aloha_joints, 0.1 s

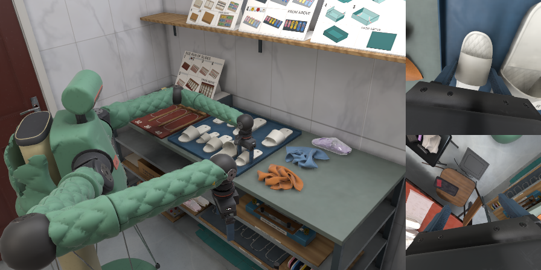R joints 23 115 -17 126 113 -83 26, 491 -554 274, 0 0 -100, 0 100 0, 110. L joints 85 39 -91 98 -95 86 -94, 803 138 27, -1 0 -100, -44 90 0, 72. Torso joints 591. Base. Camera 296 -1325 1043, 17 86 -49, 97 -23 -8
[1.479, 0.675, -1.594, 1.713, -1.653, 1.497, -1.639, 0.66, 0.393, 2.002, -0.289, 2.195, 1.971, -1.445, 0.454, 1.00, 0.591, 0.000, 0.000, 0.000]

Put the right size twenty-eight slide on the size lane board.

[1.512, 0.679, -1.572, 1.723, -1.622, 1.537, -1.637, 0.61, 0.395, 2.002, -0.291, 2.195, 1.971, -1.444, 0.453, 1.00, 0.591, 0.000, 0.000, 0.000]
